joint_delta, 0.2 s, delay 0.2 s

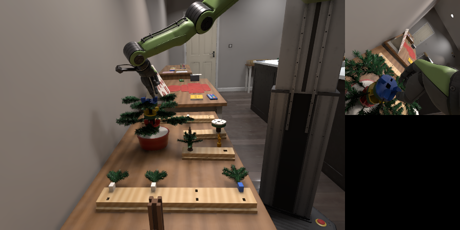R joints 33 39 27 -104 114, 303 -584 986, -24 16 -96, -88 -46 14, 25, tips 15 27 124, 24 67 125, 6 67 126, -10 40 66. Torso joints 941. Base. Camera 985 -61 1170, -80 -50 -32, -52 86 -5

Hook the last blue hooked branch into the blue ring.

R423526615439398502t500500500i500501500m500501500r500500499 B500500500
